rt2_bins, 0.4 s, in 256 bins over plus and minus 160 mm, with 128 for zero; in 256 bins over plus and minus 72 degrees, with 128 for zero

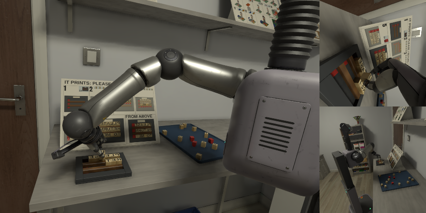R 509 10 64, -17 -47 -87, 78 -60 17, 8, tips 13 25 104, 13 53 105, 5 38 52, -8 36 47. Base. Camera 74 439 379, 46 -86 -23, -86 -49 10

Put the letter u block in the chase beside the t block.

0 128 127 127 128 128 128 255 128 128 128 128 128 128 128 128 128 128 128 128 128 128 128
